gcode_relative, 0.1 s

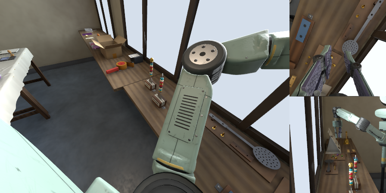R 574 -294 1065, 0 5 -100, 100 -2 0, 27. Base. Camera 228 41 1337, 64 36 -68, 49 -87 0

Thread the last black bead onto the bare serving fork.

G91 G1 X-9.4 Y-27.0 Z-0.9 A-0.2 B0.0 C3.4 S26.8
